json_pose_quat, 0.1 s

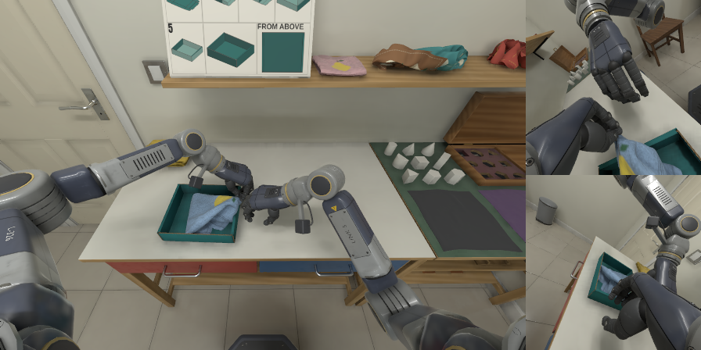R 432 12 933, 4 17 -98, 24 96 17, 31, tips 15 24 124, 21 70 125, 4 70 126, -13 71 122, -27 72 109. L 524 68 921, 0 -3 -100, -4 100 -3, 0, tips 13 -47 122, 23 -48 125, 4 -51 125, -13 -47 122, -28 -49 110. Base. Head 0 46. Camera 115 0 1444, 69 0 -72, 0 -100 0
{"right": {"position": [0.432, 0.012, 0.933], "rotation": [0.010, 0.122, 0.989, 0.087], "gripper": 0.031, "thumb": [0.015, 0.024, 0.124], "index": [0.021, 0.070, 0.125], "middle": [0.004, 0.070, 0.126], "ring": [-0.013, 0.071, 0.122], "little": [-0.027, 0.072, 0.109]}, "left": {"position": [0.524, 0.068, 0.921], "rotation": [0.000, 0.019, -1.000, 0.015], "gripper": 0.000, "thumb": [0.013, -0.047, 0.122], "index": [0.023, -0.048, 0.125], "middle": [0.004, -0.051, 0.125], "ring": [-0.013, -0.047, 0.122], "little": [-0.028, -0.049, 0.110]}, "base": [0.000, 0.000, 0.000], "head": [-0.001, 0.800]}

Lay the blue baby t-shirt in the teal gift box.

{"right": {"gripper": 0.030, "index": [0.021, 0.069, 0.125], "middle": [0.004, 0.069, 0.126], "little": [-0.027, 0.073, 0.109]}, "left": {"position": [0.524, 0.062, 0.911], "thumb": [0.018, -0.063, 0.115], "index": [0.020, -0.039, 0.120], "middle": [0.004, -0.045, 0.122], "little": [-0.028, -0.050, 0.109]}, "head": [-0.001, 0.797]}
